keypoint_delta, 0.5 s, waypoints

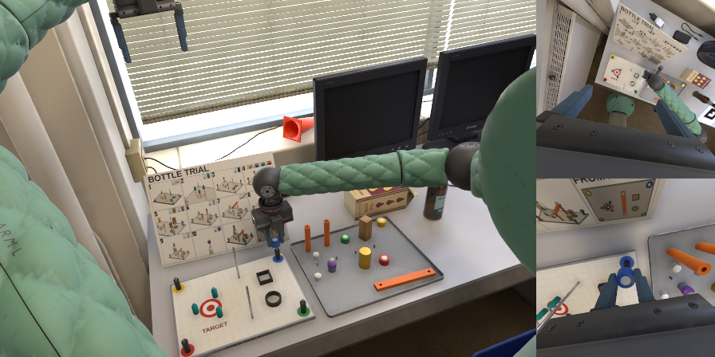R -52 759 840, 0 100 0, 94 0 34, 29. L -254 171 805, 0 100 0, 89 0 46, 110. Base. Camera 1585, -5 54 84, 100 10 0

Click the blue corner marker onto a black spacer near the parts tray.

R501504500511499504489499496 L501500500 B500500500
